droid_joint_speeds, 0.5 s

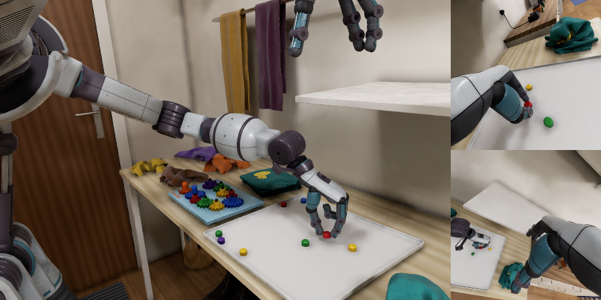R joints 127 77 -93 124 80 -80 48, 566 -353 525, 0 0 -100, 100 0 0, 119, tips 21 -14 152, 30 130 154, 6 130 155. L joints 70 17 -81 80 53 -47 19, 704 -170 42, -5 -6 -100, -67 74 -1, 6, tips 22 -37 153, 24 -74 155, 9 -53 85. Torso joints 550. Camera 165 -845 518, 35 90 -26, 92 -38 -8

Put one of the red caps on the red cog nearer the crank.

[0.00, 0.00, 0.00, 0.00, 0.00, 0.00, 0.00, 0.00, 0.000, 0.000, 0.000, 0.000, 0.000, 0.000, 0.000, 0.000, 0.000, -0.02, 0.42, 0.01, 0.52, 0.02, -0.05, 0.05, 1.00, 0.000, 0.000, 0.000, 0.000, 0.000, 0.000, 0.000, -0.002, -0.004, -0.001]
